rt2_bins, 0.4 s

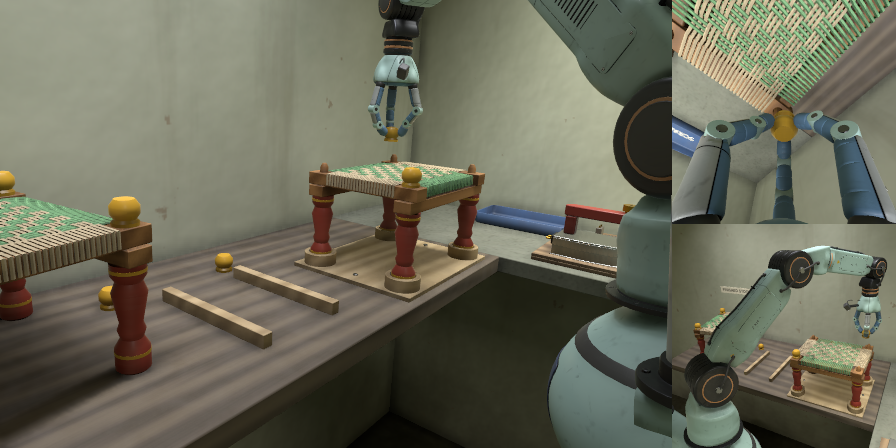R 555 -221 250, 0 0 -100, 95 31 0, 26, tips 0 -21 146, 18 10 145, -19 11 146. Base. Camera -147 621 322, 69 -68 -25, -69 -72 5

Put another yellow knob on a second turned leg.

0 123 118 133 127 129 128 234 128 128 128 128 128 128 128 128 128 128 128 128
